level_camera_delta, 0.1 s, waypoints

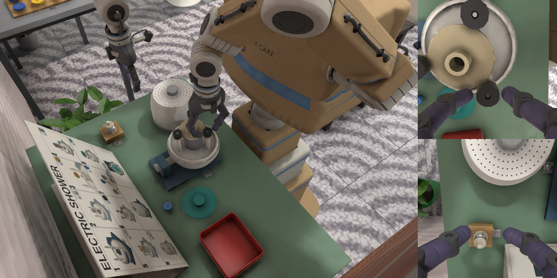R -220 645 678, 0 100 0, 55 0 -83, 33, tips 0 -25 146, 0 24 147. L -5 672 529, 0 100 0, 88 0 47, 29, tips 0 23 146, 0 -23 147. Base. Camera 831, 0 80 60, 100 0 0

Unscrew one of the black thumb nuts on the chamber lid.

R500500500500499499499t500500500i500500500 L500502500500523500501t500500500i500500500 B500500500
